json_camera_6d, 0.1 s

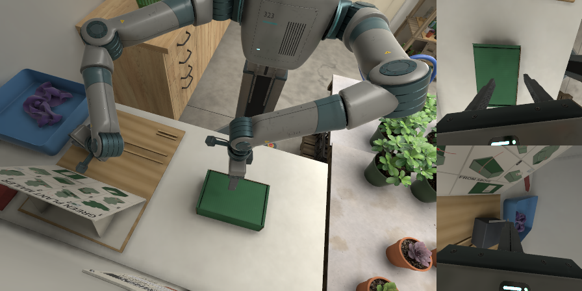R -514 -12 799, -76 -4 65, -46 -67 -58, 0. L 50 107 781, -5 53 85, 7 -85 53, 81. Base. Camera 875, 5 -53 -85
{"right": {"position": [-0.514, -0.012, 0.799], "rotation": [-0.458, 0.740, -0.492, -0.457, -0.671, -0.584], "gripper": 0.000}, "left": {"position": [0.050, 0.107, 0.781], "rotation": [-0.996, -0.085, -0.009, 0.067, -0.846, 0.529], "gripper": 0.081}, "base": [0.000, 0.000, 0.000]}

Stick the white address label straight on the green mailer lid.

{"right": {"position": [-0.478, -0.005, 0.791], "rotation": [-0.263, 0.813, -0.519, -0.508, -0.574, -0.643], "gripper": 0.000}, "left": {"position": [0.050, 0.121, 0.772], "rotation": [-0.989, 0.093, -0.118, -0.141, -0.846, 0.515], "gripper": 0.081}, "base": [0.000, 0.000, 0.000]}
